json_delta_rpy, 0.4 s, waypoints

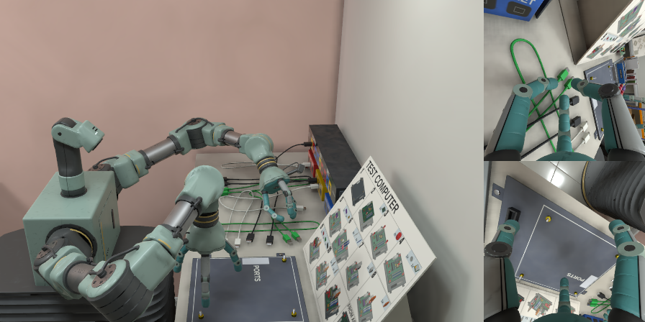R 388 -271 83, 0 0 -100, 0 100 0, 142, tips 0 -82 147, 71 41 147, -71 41 147. L 609 65 51, 32 -74 -59, 24 -54 81, 25, tips 0 21 147, 18 -10 147, -18 -11 147. Base. Camera 446 -1233 805, 2 91 -41, 100 -2 0

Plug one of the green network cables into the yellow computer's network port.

{"right": {"position": {"x": 0.2, "y": -0.4, "z": -0.2}}, "left": {"position": {"x": 21.9, "y": -44.2, "z": -16.5}, "rotation": {"roll": 10.7, "pitch": 4.2, "yaw": 1.4}, "thumb": {"thumb_x": 0.0, "thumb_y": -0.3, "thumb_z": 0.1}, "index": {"index_x": -0.1, "index_y": 0.0, "index_z": 0.0}, "middle": {"middle_x": 0.0, "middle_y": -0.2, "middle_z": 0.0}}, "base": {"forward": 0.1, "left": 0.0, "turn_left": 0.0}}
